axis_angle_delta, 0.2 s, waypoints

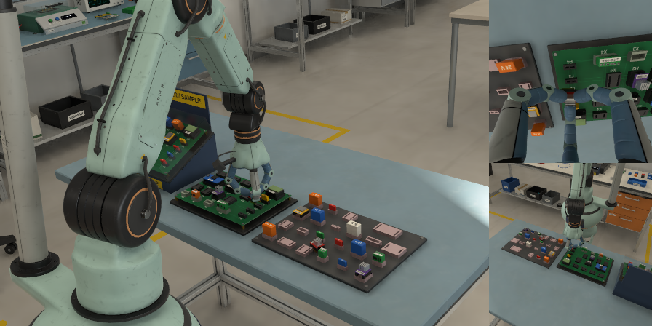R 416 125 53, 0 1 -100, 58 81 1, 12, tips 0 -15 131, 12 7 132, -12 6 131. Base. Camera -464 -789 740, 62 66 -43, 69 -71 -9

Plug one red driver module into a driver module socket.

position: 0.0 2.0 0.0; rotation: 0.00 0.02 -1.00 20.9; gripper: 0.0; thumb: 0.0 0.7 -0.4; index: -1.1 -0.7 -0.8; middle: 1.0 -0.6 -0.7
base: 0.0 0.0 0.0
